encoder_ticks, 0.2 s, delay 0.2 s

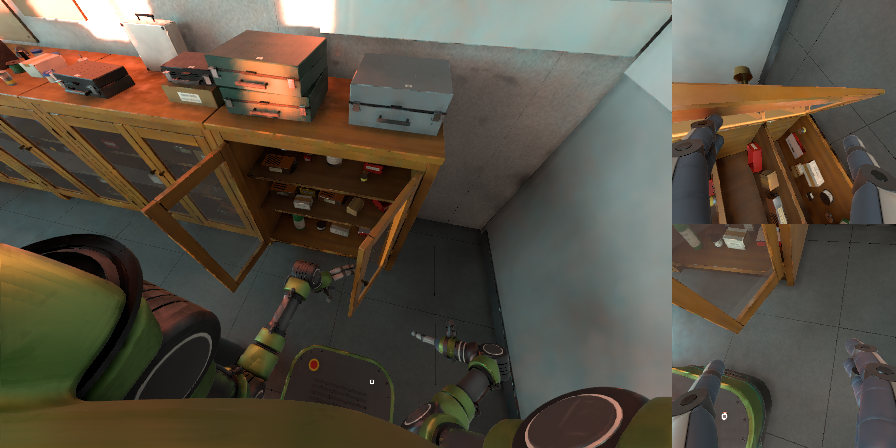R joints 47 -11 81 42 -103 12, 355 -309 509, 48 22 -85, 31 -95 -8, 126, tips 0 -75 146, 12 74 147, -12 74 147. L joints -8 -14 102 9 -78 -45, 447 75 604, 49 -63 -60, -37 48 -80, 126, tips 0 75 146, 12 -74 147, -12 -74 146. Torso joints 476. Camera 102 17 1472, 57 14 -81, 24 -97 0
2584,1928,2972,2529,871,2185,126,0,-75,146,12,74,147,-12,74,147,1957,1887,3208,2150,1157,1532,126,0,75,146,12,-74,147,-12,-74,146,476

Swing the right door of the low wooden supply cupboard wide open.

2585,1928,2972,2529,871,2185,126,0,-75,146,12,74,147,-12,74,147,1696,1900,3218,2091,1131,1776,126,0,75,146,12,-74,147,-12,-74,146,476
